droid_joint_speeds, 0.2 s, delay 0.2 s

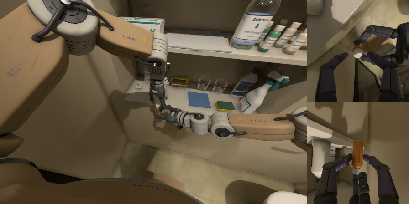R joints 80 16 -119 97 8 -23 -5, 446 82 67, 43 79 -43, -88 48 1, 19, tips 0 -19 145, 0 17 146. L joints 117 -4 -131 76 -52 35 -137, 446 90 106, -1 -2 -100, -64 -77 2, 47, tips 0 32 146, 0 -32 146. Torso joints 516. Camera 98 19 524, 65 17 -74, 25 -97 0

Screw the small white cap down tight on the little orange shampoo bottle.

[0.00, 0.00, 0.00, 0.00, 0.00, 0.00, 0.00, 0.96, 0.000, 0.000, 0.000, 0.000, 0.000, 0.000, -0.17, 0.05, 0.32, -0.17, -0.43, -0.15, 1.39, 0.63, 0.000, 0.000, 0.000, 0.000, 0.000, 0.000, 0.000]
